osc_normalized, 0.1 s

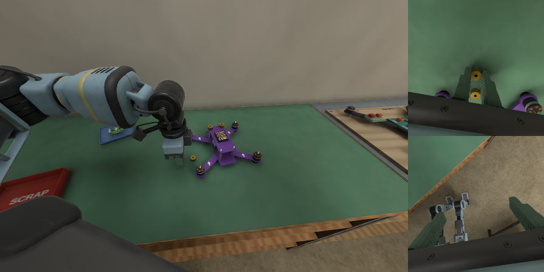R 365 -339 206, 0 0 -100, 0 -100 0, 110. L 446 189 19, -1 0 -100, 92 39 -1, 17. Base. Head 19 44. Camera 219 27 377, 68 24 -69, 33 -95 0

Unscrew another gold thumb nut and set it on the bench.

[0.000, 0.000, 0.000, 0.000, 0.000, 0.000, -1.00, 0.000, 0.000, -0.012, 0.000, 0.000, 0.000, 0.77, 0.000, 0.000, 0.000, 0.000, 0.000]
